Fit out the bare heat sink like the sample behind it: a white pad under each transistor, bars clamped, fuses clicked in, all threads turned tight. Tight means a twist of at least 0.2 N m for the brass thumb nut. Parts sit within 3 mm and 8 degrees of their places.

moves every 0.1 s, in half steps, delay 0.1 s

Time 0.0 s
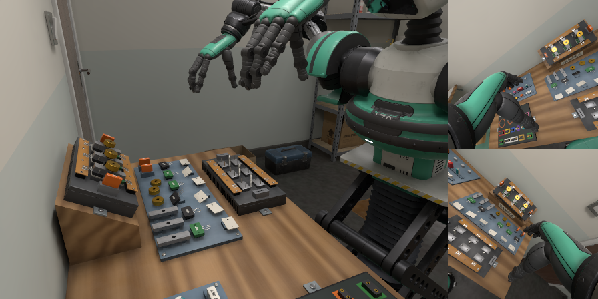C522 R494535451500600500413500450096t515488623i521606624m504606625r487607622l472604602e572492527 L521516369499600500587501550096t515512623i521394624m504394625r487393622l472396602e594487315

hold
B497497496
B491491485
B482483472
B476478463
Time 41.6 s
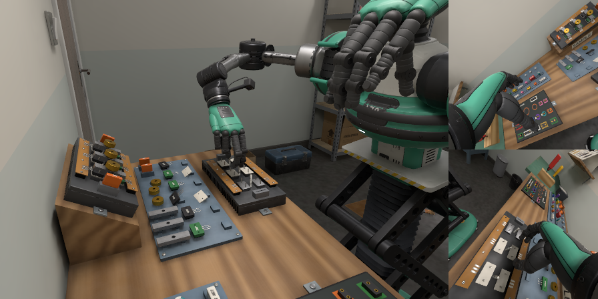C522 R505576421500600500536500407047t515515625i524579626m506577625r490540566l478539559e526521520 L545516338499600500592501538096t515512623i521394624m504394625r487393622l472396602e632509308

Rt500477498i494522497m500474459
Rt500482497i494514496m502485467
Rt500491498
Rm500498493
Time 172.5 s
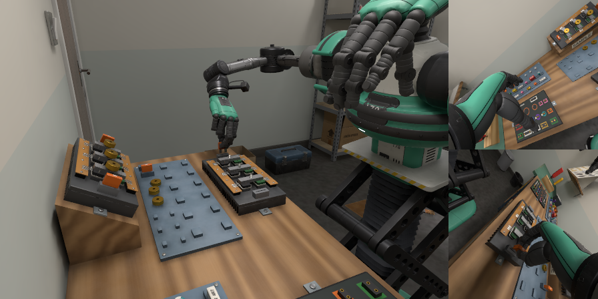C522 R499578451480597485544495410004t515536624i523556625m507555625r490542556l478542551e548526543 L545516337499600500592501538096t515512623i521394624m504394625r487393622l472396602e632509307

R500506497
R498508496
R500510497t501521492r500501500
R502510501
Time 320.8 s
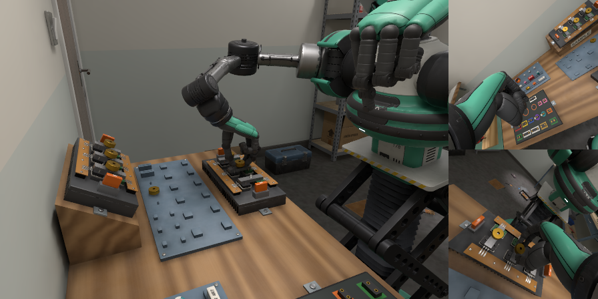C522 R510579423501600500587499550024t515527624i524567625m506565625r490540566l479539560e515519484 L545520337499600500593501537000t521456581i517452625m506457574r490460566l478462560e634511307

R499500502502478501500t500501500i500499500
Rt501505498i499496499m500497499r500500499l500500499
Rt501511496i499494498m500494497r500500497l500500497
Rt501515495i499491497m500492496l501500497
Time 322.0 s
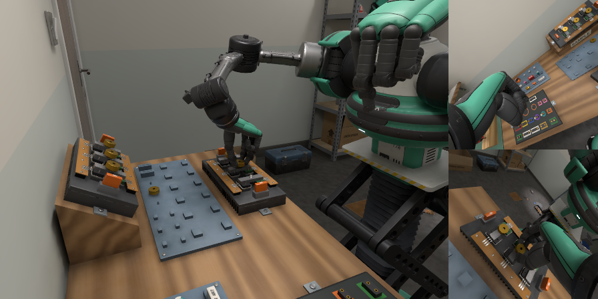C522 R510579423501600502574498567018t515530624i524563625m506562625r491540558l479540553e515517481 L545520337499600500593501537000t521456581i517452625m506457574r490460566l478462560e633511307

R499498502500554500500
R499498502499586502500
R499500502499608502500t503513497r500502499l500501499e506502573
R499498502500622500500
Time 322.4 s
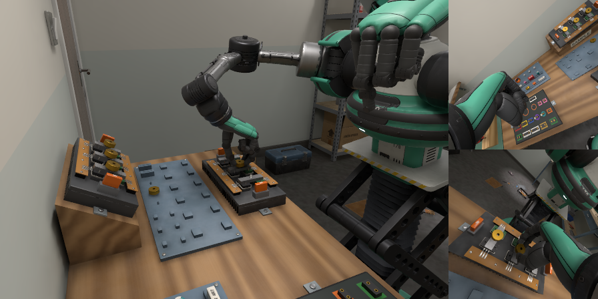C522 R510579423500600501596500529018t514530624i524563625m506563625r490541557l479541551e515518486 L545520337499600500593501537000t521456581i517452625m506457574r490460566l478462560e634511307

R499498502500624500500t503512497
R499498502498624499500t503511497i499494498e532498608
R497498503497626500500t502510497m500493497
R499498502499626502500t502509498i499495499m500494498
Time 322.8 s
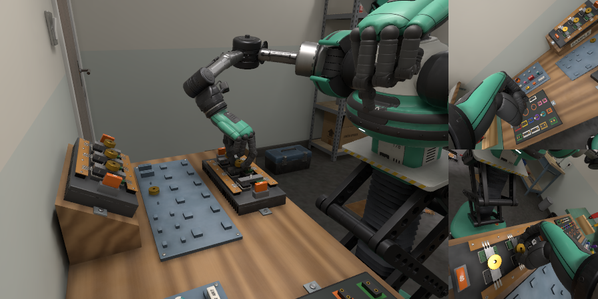C522 R509579423500600501583501445018t515530624i524564625m506563625r490543556l478542551e519517506 L545520337499600500593501537000t521456581i517452625m506457574r490460566l478462560e634511307

R500498503499622502500t501508498e551488588
R500498503497608500500
R502498501496592499500i498494498
R500500500497584500500t500506498
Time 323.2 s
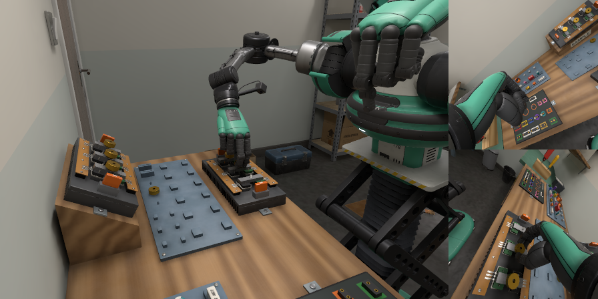C522 R509579424499600501516501401019t516530624i524564626m506563625r490543556l478542551e529515524 L545520337499600500593501537000t521456581i517452625m506457574r490460566l478462560e634511307

R502500501500582500500i499495499m500495498
R502500501500580500500i499495499e508510512 Le500498500
R502500501500580500500t501511497i499494498m500494497e499522502
R499500502500588500500t501513497i499493498m499493497 Le502496501
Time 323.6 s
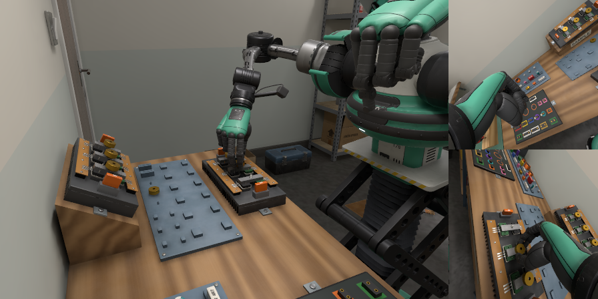C522 R509579424498600501459500409019t515529624i524564626m507562625r490543556l478542551e533515529 L545520337499600500593501537000t521456581i517452625m506457574r490460566l478462560e634511307

R500500500502594501500
R500498500502602501500t501514496i499492498m499492497
R500500500499614502500t501513496m500493497
R498498499499622502500t501512497i499494498m500494498
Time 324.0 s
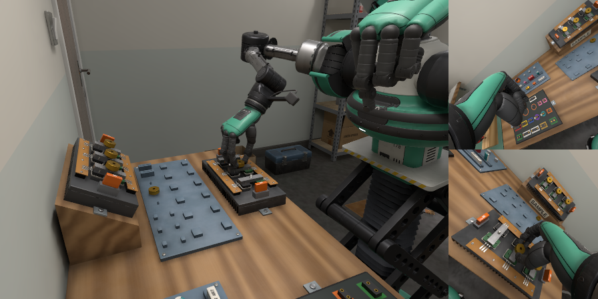C522 R509579424498600501410499457018t515530624i524563625m506562625r490543556l478542551e528514521 L545520337499600500593501537000t521456581i517452625m506457574r490460566l478462560e634510307

R498498499502624501500t501510497m500495498e448492372
R500500497503624500500t501510497i499496498m500496498e461492373
R501500498503624500500t501509497i499497499e481460377
R501498498501612498500t501505499i499499500m500498499e499438392
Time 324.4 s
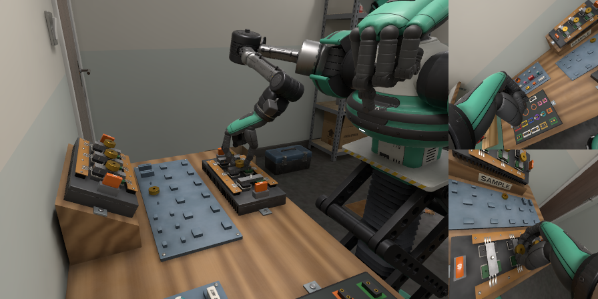C522 R509579423498600501409498542019t514529624i524562625m506562625r490543556l478542551e518513497 L545520337499600500593501537000t521456581i517452625m506457574r490460566l478462560e634511307

R500496500502590501500t501500500i500499500m500499500e505454426
R500498500500550500500t501499500i500501500m500501500
R500498500501496498500t501498500
R500500500500446497500t501498500i500502500m500501500
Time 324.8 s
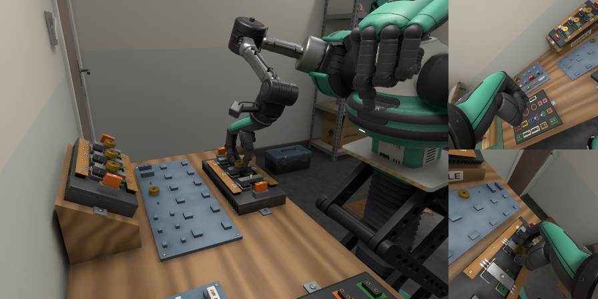C522 R509579423497600502441497581022t514527624i524564625m506563625r490543556l478542551e518505481 L545520337499600500593501537000t521456581i517452625m506457574r490460566l478462560e634511307

R499500502498406499500t501497500i500503500m500502500e511480562
R500500503498384499500t500496500i500505500m500506500r500498502l500499501
R502498501500378500500t500498500m500506500r500498506l500498505e525488610
R502500501500378500500r500500505l500499504
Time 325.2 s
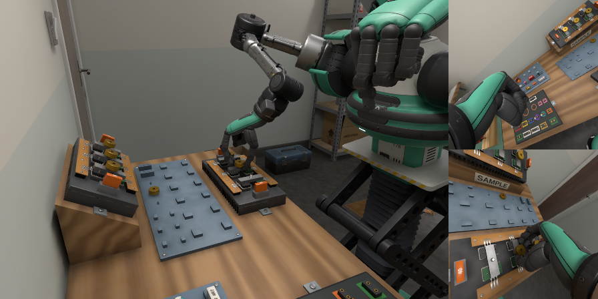C522 R509579423498600501403497525029t515523624i524568625m506567625r490541557l478541551e519502493 L545520337499600500593501537000t521456581i517452625m506457574r490460566l478462560e634510307

R502500501500376500500i500501500r500500503l501498504e545520630
R502498501498382499500r500500502l501499504
R502498501498394499500r500500502l501499504
R499500502498404499500r500500502e538522563
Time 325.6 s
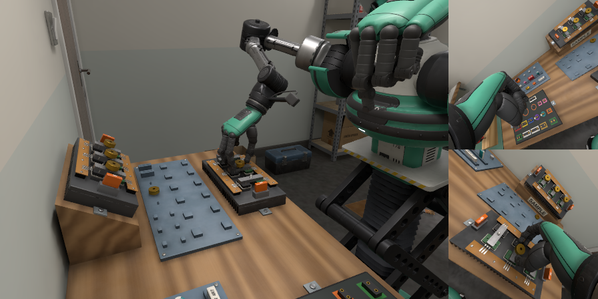C522 R509579424498600502417499444032t515523624i524569625m506570625r490541562l479539557e527505517 L545520338499600500593501537000t521456581i517452625m506457574r490460566l478462560e634511307

R497500500498412499500r500500502
R497498500497420500500r500500502
R497498500497426500500e505520512
R497498500498426499500r500499501e492540504
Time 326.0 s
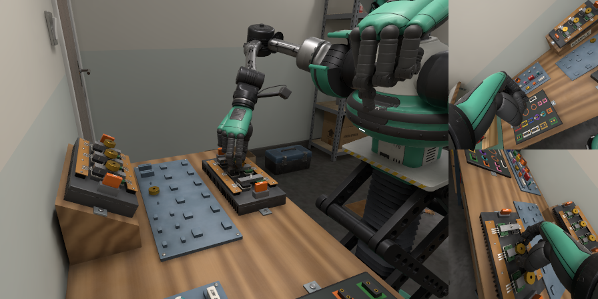C522 R509579424497600502466501406032t515523624i524569625m506570625r490541565l479539559e533509527 L545520337499600500593501537000t521456581i517452625m506457574r490460566l478462560e634510307

R497498500498420499500r500499501e485556493
R497500500498416499500e476556479
R497500500500406500500
R501500498500390500500
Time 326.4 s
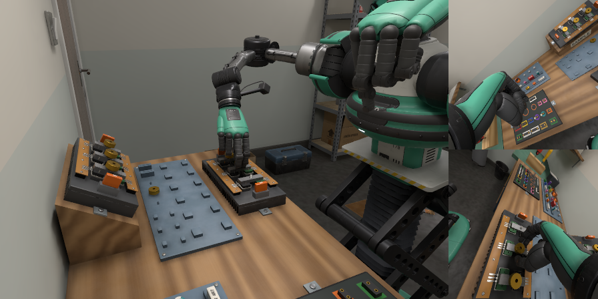C522 R509579424499600501523501403032t515523624i524569625m506570625r490540566l479539559e530518526 L545520338499600500593501537000t521456581i517452625m506457574r490460566l478462560e634511307

R503498497498380499500
R501500496498376499500e450506401
R500500497500376500500
R501500498502376501500e467490391
